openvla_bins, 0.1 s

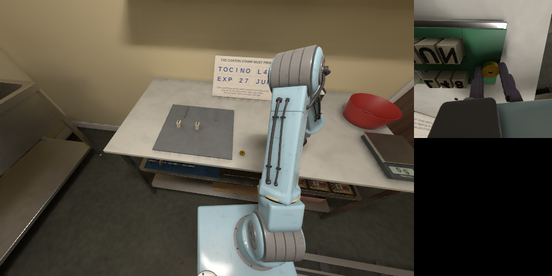R 401 56 733, 0 63 78, -30 74 -60, 25. Base. Camera 1449, 0 -63 -78

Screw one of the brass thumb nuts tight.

129 128 128 128 143 146 80 128 128 128
